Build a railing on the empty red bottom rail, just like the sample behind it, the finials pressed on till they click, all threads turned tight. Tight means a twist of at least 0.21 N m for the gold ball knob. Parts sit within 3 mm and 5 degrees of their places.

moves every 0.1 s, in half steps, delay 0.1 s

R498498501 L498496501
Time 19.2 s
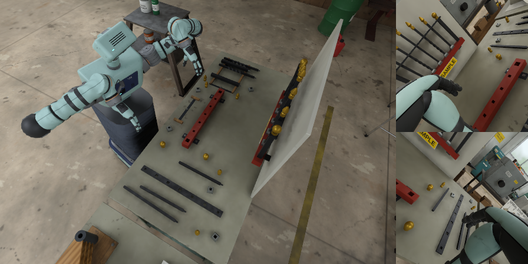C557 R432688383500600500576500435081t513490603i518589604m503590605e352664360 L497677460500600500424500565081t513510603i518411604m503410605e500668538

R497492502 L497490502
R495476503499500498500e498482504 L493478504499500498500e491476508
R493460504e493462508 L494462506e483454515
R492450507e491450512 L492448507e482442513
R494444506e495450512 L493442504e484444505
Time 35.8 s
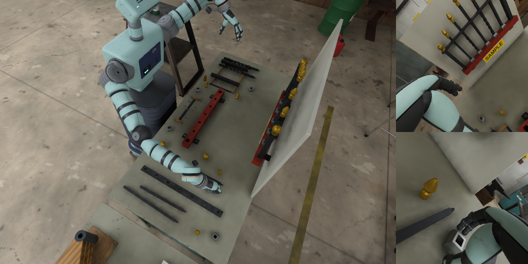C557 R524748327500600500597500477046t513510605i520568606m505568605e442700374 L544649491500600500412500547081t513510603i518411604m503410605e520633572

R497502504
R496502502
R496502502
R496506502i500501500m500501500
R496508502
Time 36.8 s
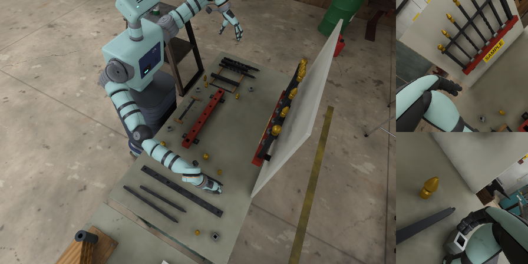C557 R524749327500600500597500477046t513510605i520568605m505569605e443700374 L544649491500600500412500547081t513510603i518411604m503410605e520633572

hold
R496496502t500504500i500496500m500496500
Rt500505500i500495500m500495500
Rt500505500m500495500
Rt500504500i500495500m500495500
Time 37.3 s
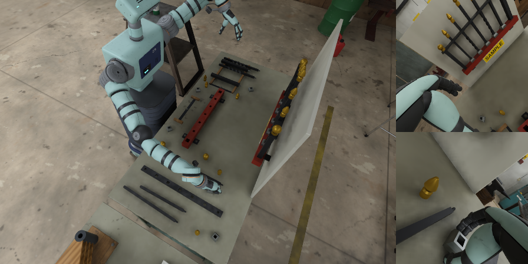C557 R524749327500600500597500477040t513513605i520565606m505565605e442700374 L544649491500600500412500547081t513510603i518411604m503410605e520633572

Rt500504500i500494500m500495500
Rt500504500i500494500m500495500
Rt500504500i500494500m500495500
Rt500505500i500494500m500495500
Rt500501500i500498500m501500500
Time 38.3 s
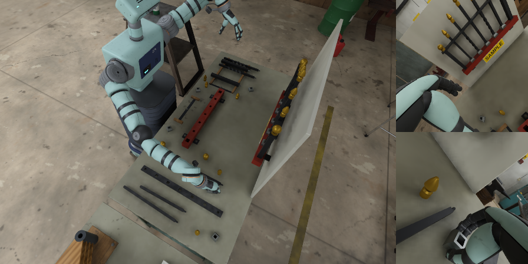C557 R524749327500600500597500477026t513520604i520557605m505558605e442700374 L544649491500600500412500547081t513510603i518411604m503410605e520633572

R497478504
R496466514
R495458528500502500500
R490460549500504500500
R486466571500506500500
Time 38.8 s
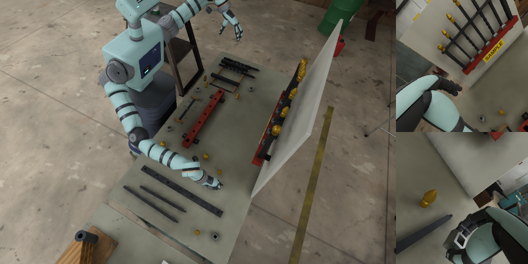C557 R523741333500600500597500475025t513519604i520557605m506557605e435702372 L544649491500600500412500547081t513510603i518411604m503410605e520633572

R481470587500508500500
R481472599503508501500
R482474601503508501500
R482476601503508501500
R482476601503508501500
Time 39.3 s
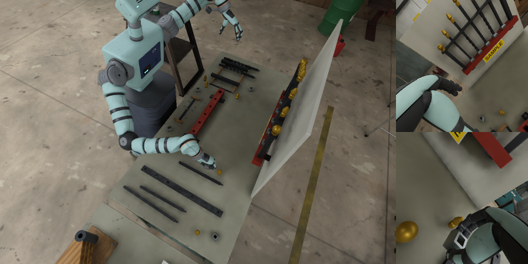C557 R518735356500600499595500468025t513519604i520557605m506557605e426708371 L543649491500600500412500547081t513510603i518411604m503410605e520633572

R482476601503508501500
R481478599501508502500
R479482600501508502500
R472490599502508499500
R465498596503510501500
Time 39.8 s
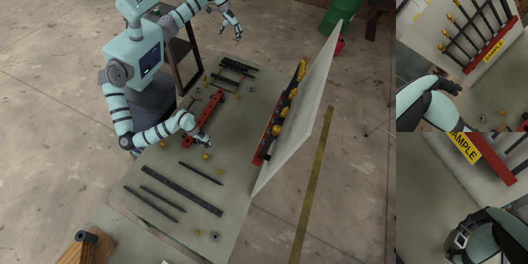C557 R513730383500600499592500461025t513519604i520557605m506557605e424712373 L544649491500600500412500547081t513510603i518411604m503410605e520633572

R462506593501510502500
R459512588501508502500e508532527
R465518574501506502500
R473522555501506502500
R484518534
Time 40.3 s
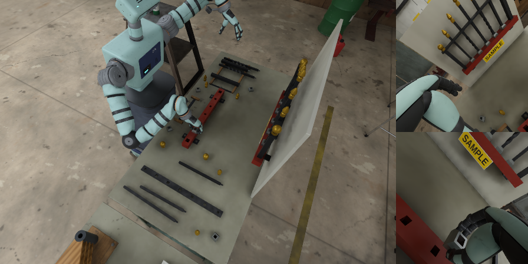C557 R503734405500600500588500453025t513519604i520557605m506557605e425719379 L544649491500600500412500547081t513510603i518411604m503410605e520633572

R492514515
hold
R498500501
hold
hold
R497496499
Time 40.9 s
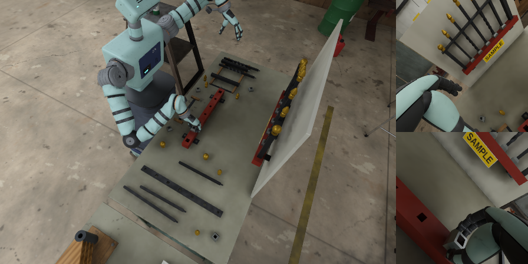C557 R502737409500600500588500453025t513519604i520557605m506557605e425722381 L544649491500600500412500547081t513510603i518411604m503410605e520633572

hold
R496496497
hold
R497498499
hold
hold
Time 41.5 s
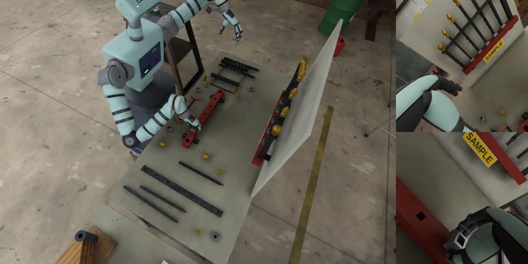C557 R502737408500600500588500453025t513519604i520557605m506557605e424722381 L544649491500600500412500547081t513510603i518411604m503410605e520633572

hold
R498504501499502498500t502514497
R498510501498502496500
R498510501
R497508499499502498500
hold
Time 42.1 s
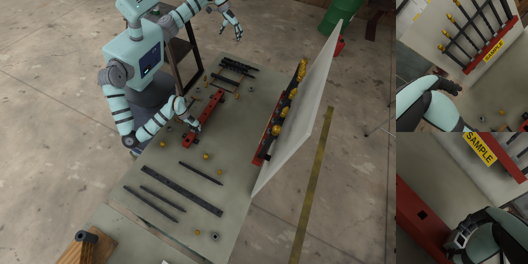C557 R502739408501600499588499452025t514519604i520557605m506557605e423723381 L544649491500600500412500547081t513510603i518411604m503410605e520633572

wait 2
R498498501
Rt501510498i500494499m499495499
Rt500504500i500498500m500498500
Rt500499500i500501500m500501500
Rt500499500
Rt500498500i500502500m500502500
Rt500498500i500502500m500502500
Rt500495500i500506500m500506500
Rt500496500m500507500
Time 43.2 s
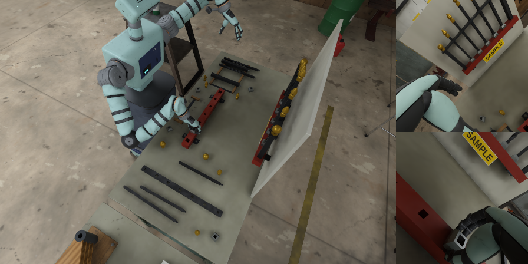C557 R502740408501600499587498451031t513517605i520559606m506559605e423723381 L544649491500600500412500547081t513510603i518411604m503410605e520633571

Rt500498500m500505500
Rm500501500
hold
Rt499500500
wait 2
R497486499
R494472497
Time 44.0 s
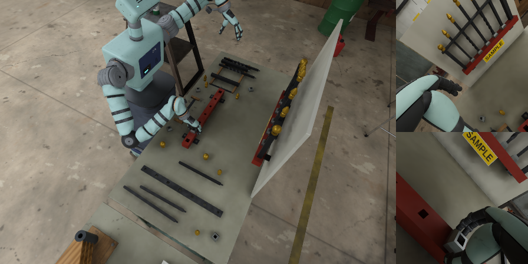C557 R502740408501600499587498451039t512513605i520565606m506565605e423723381 L544649491500600500412500547081t513510603i518411604m503410605e520633572

R483462489502496499500
R468458479504492498500
R447468465506486499500
R431478453510482497500
R423486446512480496500
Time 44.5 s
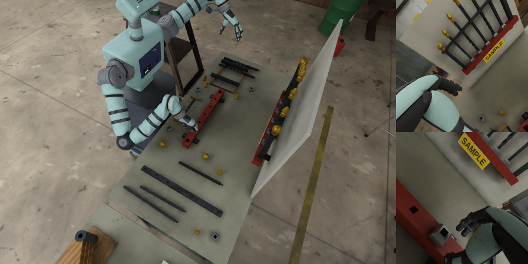C557 R495732403502600502590499457039t512513605i520565606m506565605e416719376 L544649491500600500412500547081t513510603i518411604m503410605e520633572

R418492444510478497500e371476488
R417492443509478495500e372478503
R419490442509480495500e380476513
R420488445505480497500e397474519
R421484447502478499500e409472522
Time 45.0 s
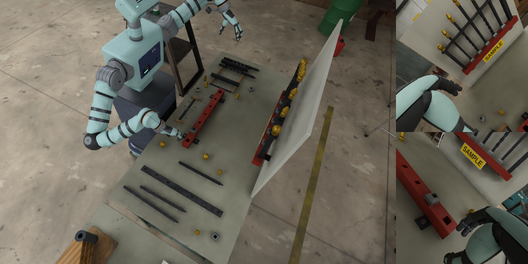C557 R474729388505599512597498476039t512513605i520565606m506565605e381712373 L543649491500600500412500547081t513510603i518411604m503410605e520634572

R420478448496478502500e423470521
R421472450492478502500e436470521
R422470451488478504500e445472521
R422468453487478505500e454476520
R427470458488480504500e463482520
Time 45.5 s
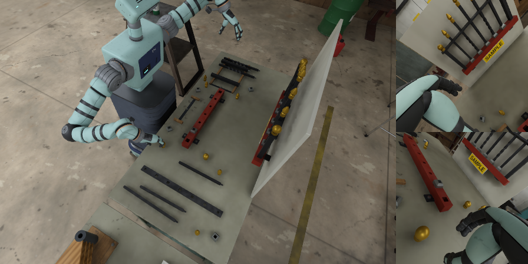C557 R452723374503600508600497497039t512513605i520565606m506565605e360705380 L543649491500600500412500547081t513510603i518411604m503410605e520634571

R434474463491482505500e470484516
R451480472493488504500
R470488482495492503500
R485494492
R495496498
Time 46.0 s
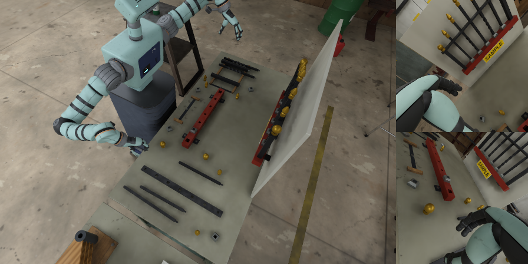C557 R437717364501600500599499512039t512513605i520565606m506565605e352701384 L543649491500600500412500547081t513510603i518411604m503410605e520633571

hold
hold
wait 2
R499498503
R500498504
hold
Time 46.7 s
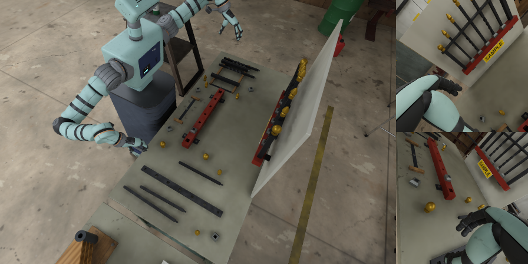C557 R436717364500600500599500512039t512513605i520565606m506565605e352701384 L543649491500600500412500547081t513510603i518411604m503410605e520633571

R499498503
hold
hold
hold
Li501500500
Lm501500500
Li502500500m502500500
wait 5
L501498502500502500500
L507496496502506499500
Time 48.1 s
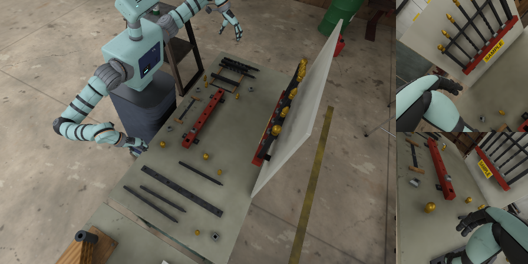C557 R436717364500600500599500512039t512513605i520565606m506565605e352701384 L543649491500600500412500548081t513510603i520411604m505410605e520633571

L521496489504516498500
L539500479505528497500e527526474
L558506473507538496500e539544463
L576518473507544496500e544558456
L591538476504548495500e544574456
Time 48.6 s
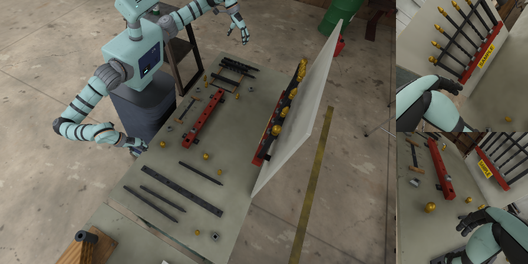C557 R436717364500600500599500512039t512513605i520565606m506565605e352701384 L554650486502600505426498568081t513510603i520411604m505410605e525639565

Re500500500 L604562487503548496500e541590458
L615590502499546498500e534606461
L614622518497544499500e522620470
L606652536496538500500e514622475
L588670550496530502500e500618484
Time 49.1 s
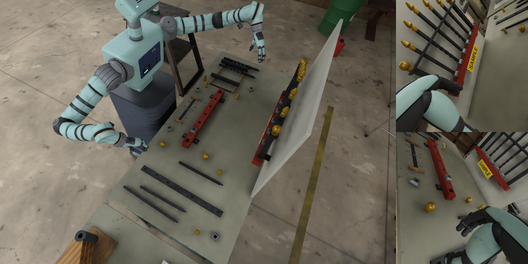C557 R436717364500600500599500512039t512513605i520565606m506565605e352701384 L587679486504600503465499594081t513510603i520411604m505410605e536671553

L564674556497522504500e490608490
L539662556497518504500e485592492
L520634550499512503500e484572495
L507594537501508502500e487548498
L501546518
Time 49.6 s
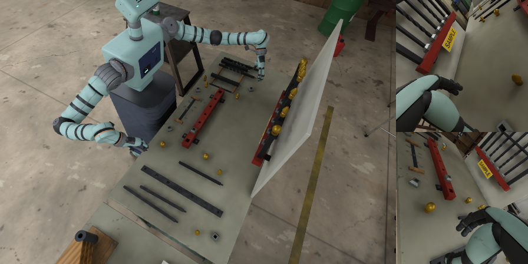C557 R436717364500600500599500512039t512513605i520565606m506565605e352701385 L598719499500600500481500598081t513510603i520411604m505410605e532693552

L498512505
L498498501500500500500
L498496501
hold
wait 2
L497494504
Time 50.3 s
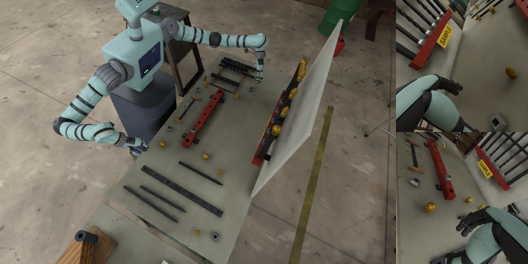C557 R436717364500600500599500512039t512513605i520565606m506565605e352701384 L598721499500600500481500598081t513510603i520411604m505410605e532694552

hold
L496496502
hold
hold
L498506501t500498501i500505501m500502500
L498520501t500493501i500510501m500508500
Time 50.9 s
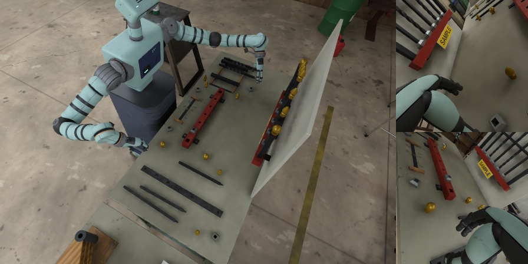C557 R436717364500600500599500512039t512513605i520565606m506565605e352701384 L598721500500600500481500598081t513510603i520411604m505411605e532694552

L499542503t500488501i500514501m500512500
L499558503t500488501i500512500m500512500
L498564501i500510500m500512500
L498562501t500495499i500504500m500505500
L496548502t500497498i500503500m500505500
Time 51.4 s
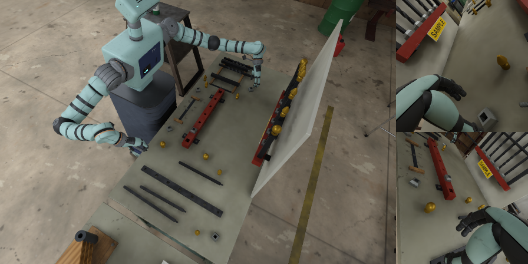C557 R437717364500600500599500512039t512513605i520565606m506565605e352701384 L598735500500600500481500598055t513496606i520429606m505427605e530699551

L496528502t500499500i500501500m500501500
L498510501t500496500i500505499m500506499
L499500503t500499500i500501500m500502500
Lt500498499
Lt500500499m500500501
L498500501t500491499i500504499m500505499
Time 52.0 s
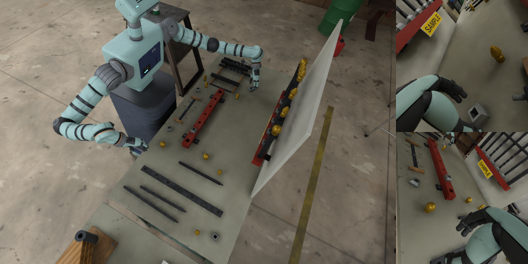C557 R436717364500600500599500512039t512513605i520565606m506565605e352701384 L598741500500600500481500598048t513492605i520432605m505431605e529702550

L498508501499500498500t500497500i500501500m500501500
L498518501t500499500i500499500m500499500
L498526501
L498528501t500502500
L498520501i500499500
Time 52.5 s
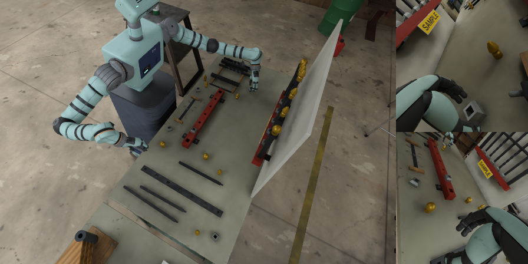C557 R436717364500600500599500512039t512513605i520565606m506565605e352701384 L598745500500600500481500598044t513489604i520432605m505432605e528704549

L498508501
hold
L499498503
hold
hold
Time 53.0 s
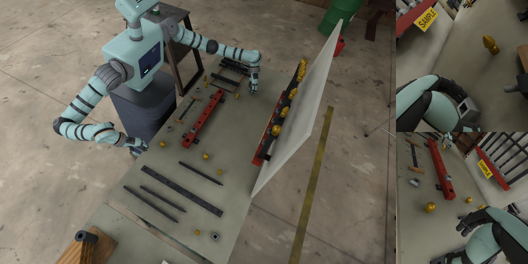C557 R436717364500600500599500512039t512513605i520565606m506565605e352701384 L598749500500600500481500598046t513490604i520432605m505432605e528705548

Lt500497500i500503500m500503500
Lt500494500i500505500m500505500
Li500505500m500505500
Lt500496500i500505500m500505500
Lt500496500i500505500m500505500
Li500505500m500505500
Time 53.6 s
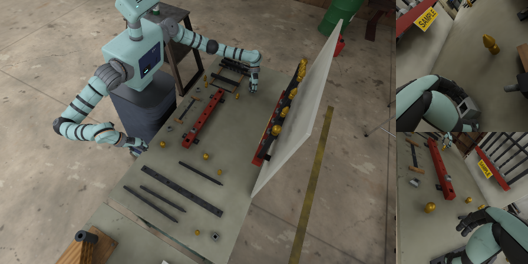C557 R436717364500600500599500512039t512513605i520565606m506565605e352701384 L598749500500600500481500598034t513484604i520438605m505438605e528705548

Lt500496500i500505500m500505500
Li500505500m500505500
Lt500501500i500501500m500501500
Lt500495499i500502499m500502499
Lt501489498i499504499m500504498
Lt501485497i499506499m500506498
Lt501487497
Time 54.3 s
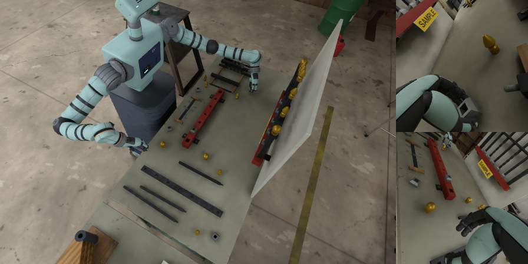C557 R436717364500600500599500512039t512513605i520565606m506565605e352701384 L598749500500600500481500598026t513482604i520443605m505443605e528705548

Lt501486497i499507498m500507498
hold
hold
L498488501
L496478502
L489462506500496500500
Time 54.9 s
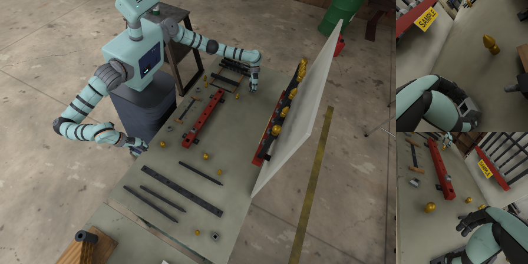C557 R437717364500600500599500512039t512513605i520565606m506565605e352701384 L598748500500600500481500598025t513481604i520443605m506443605e528705549

L481446508500490500500
L472440506500482500500
L465438503500476500500
L465440498498470501500
L466442496498466501500
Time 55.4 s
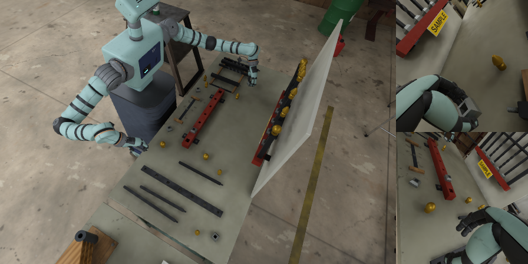C557 R436717364500600500599500512039t512513605i520565606m506565605e352701384 L592735501501600501468500595025t513481604i520443605m506443605e525705559

L468444499498466501500
L468448504498470501500
L473458508498478501500
L481472508499486503500
L490486507501494502500
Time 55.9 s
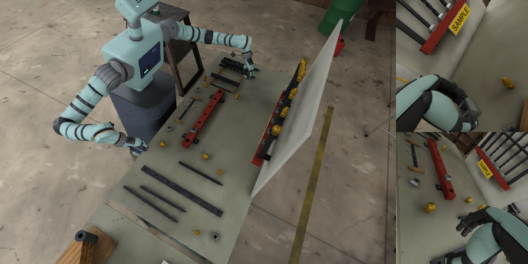C557 R436717364500600500599500512039t512513605i520565606m506565605e352701384 L583720501501600500442501581025t513481604i519443605m506443605e523700571

hold
L498496501
hold
B500499500
B498492500
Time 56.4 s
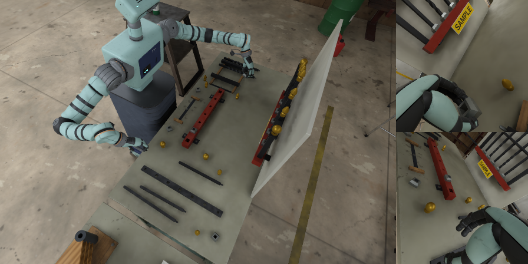C557 R437717364500600500599500512039t512513605i520565606m506565605e352701384 L583720501500600500441500580025t513481604i519443605m506443605e523699571

B494480500
B489467500
B486456500
B484448499
B483445499
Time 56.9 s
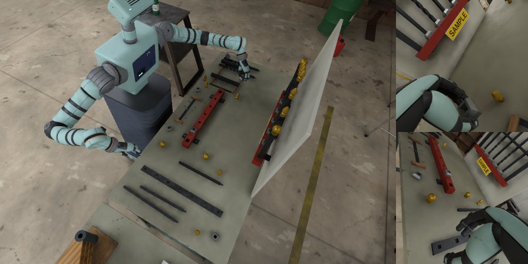C557 R427716355500600500599500512039t512513605i520565606m506565605e341701375 L573720492500600500441500580025t513481604i519443605m506443605e513699561

B484446500
B485451500
B488460500
B492472500
B496486500
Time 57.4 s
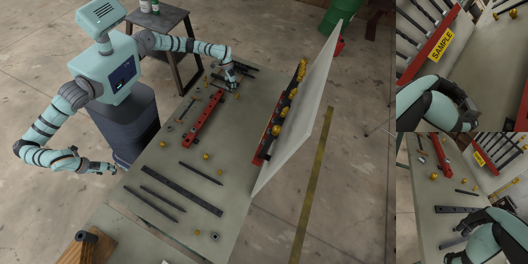C557 R405717333500600500599499512039t512513605i520565606m506565605e321701354 L552719470501600501441500581025t513481604i520443605m506443605e493699541

hold
hold
hold
R495498498500500500500
R491500496
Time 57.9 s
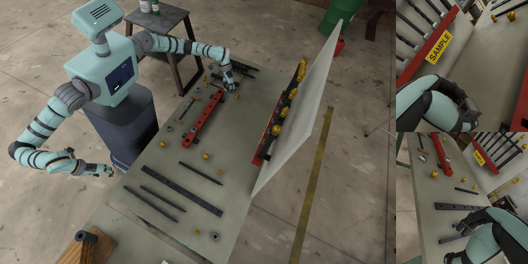C557 R404716332500600500599500512039t512513605i520565606m506565605e319701352 L550720469500600500441500580025t513481604i519443605m506443605e490699538

L495494498
hold
hold
hold
L495500503500496500500
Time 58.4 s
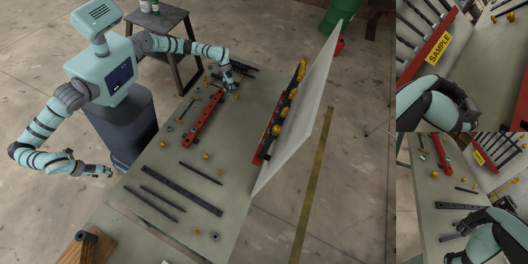C557 R403717331500600500599500512039t512513605i520565606m506565605e318701352 L550720468500600500441500581025t513481604i519443605m506443605e490699538

L488506502500490500500
L479514502500484500500t500486497i500506499m499507498
L471520505500478500500
L466526505499472498500
L464530506497470499500
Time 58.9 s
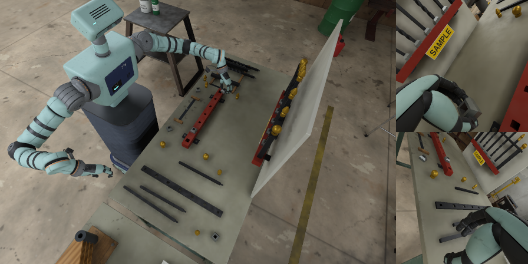C557 R403717331500600500599500512039t512513605i520565606m506565605e319701352 L546723469500600501432500573025t513481604i520443605m505443606e487701542

L464530506498470501500
L466530505501470502500
L471532502501476502500
L479530503500484500500
L488522502500490500500
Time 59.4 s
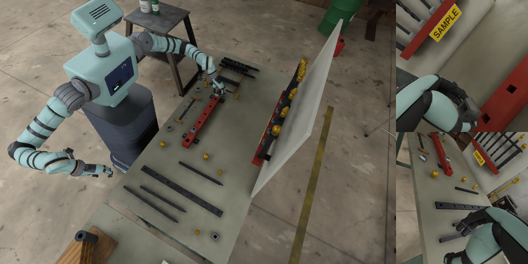C557 R403717332500600500599500512039t512513605i520565606m506565605e319701352 L537733470500600500414500552025t513481604i520443606m505443606e482706545

L494514501
L498506501
L499500503
hold
hold
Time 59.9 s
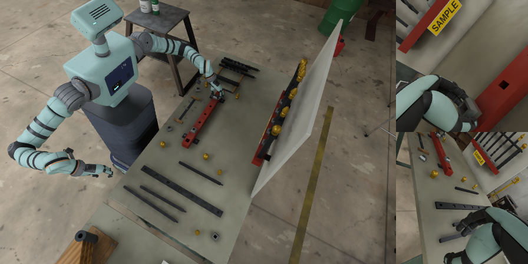C557 R403717332500600500599500512039t512513605i520565606m506565605e319701352 L536737470500600500412500548025t513481604i520443606m505443606e481708546

L498504501501500497500
L497510499501498497500
L497510499
L498508501
hold
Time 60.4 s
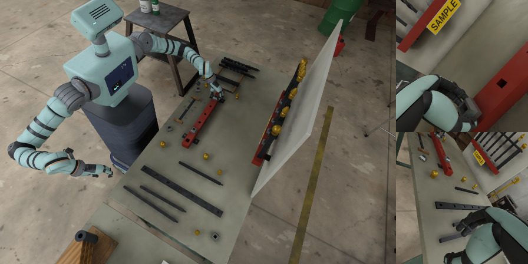C557 R403717332500600500599500512039t512513605i520565606m506565605e319701352 L535739470501600500412501547025t513481604i520443606m505443606e480710545

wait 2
L499498503t501493499i500503500m500504499
Lt500501500i500501500m500501500
Li500499500m500499500
Lt500501500i500498500m500498500
Lt500501500i500497500m500497500
L498498501t500502500i500497500m500497500
Lt500505500i500494500m500494500
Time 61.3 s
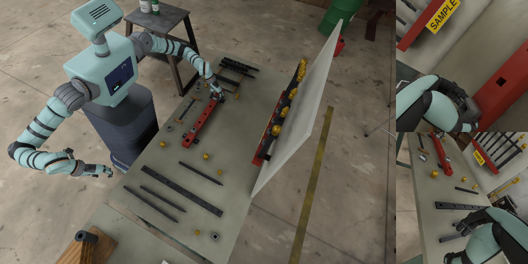C557 R403717332500600500599500512039t512513605i520565606m506565605e319701352 L536740470501600501412501547031t513483605i520440606m505440606e480710545

Lt500504500
Lt500502500
Lm500499499
hold
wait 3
L496484502t500503500i500497499m500496500
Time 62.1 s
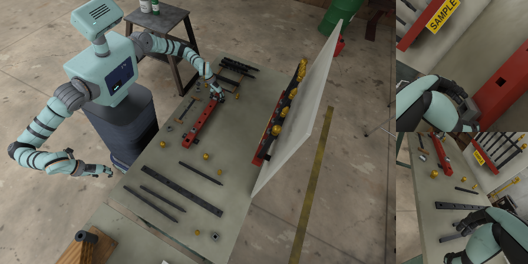C557 R403717332500600500599500512039t512513605i520565606m506565605e319701352 L536740470501600501412501547039t513487605i520435606m505435605e480710545

L496470505499502498500
L491460509499508498500
L485456515500516500500e500478521
L478464526501526502500e488478532
L472474533501532502500e478474544
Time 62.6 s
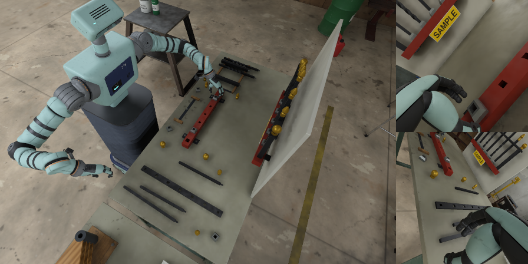C557 R403717331500600500599500512039t512513605i520565606m506565605e319701352 L533731472502600500416502555046t512490605i520432605m505431605e480706548

L470480537500536500500e473474547
L466484539498538501500e469478544
L466488539499538503500e469480540
L465490537501538502500e469482535
L461500537501538502500e465492532
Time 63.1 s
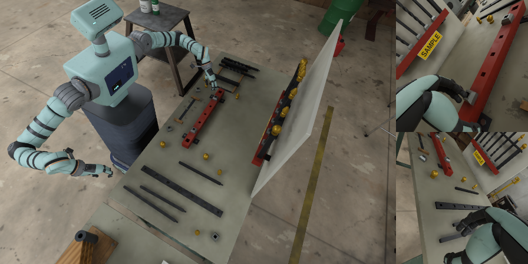C557 R403717332500600500599500512039t512513605i520565606m506565605e319701352 L525727482502600500440501580046t512490605i520432605m505431605e472699560

L457510539501538502500
L451526540501538502500
L449538539499538503500
L453544535499532503500
L462544527501524502500
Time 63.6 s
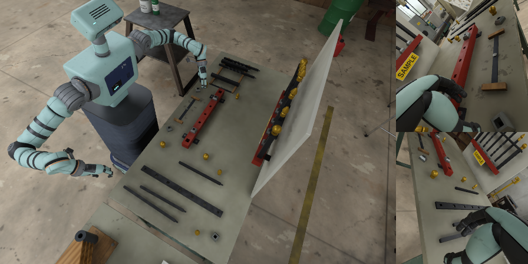C557 R403717332500600500599500512039t512513605i520565606m506565605e319701352 L512734492501600499472501596046t512490605i520432605m505431605e461700568

L476534518501516502500
L487522509500508500500e485518497
L493512504e493514495
hold
hold
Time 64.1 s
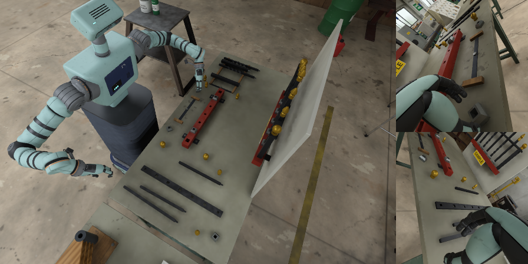C557 R403717332500600500599500512039t512513605i520565606m506565605e319701352 L507741496500600499482501598046t512490605i520432605m505431605e454705569

hold
L501508502503500501500
L501520502
L500524500
L500526500
L499518503
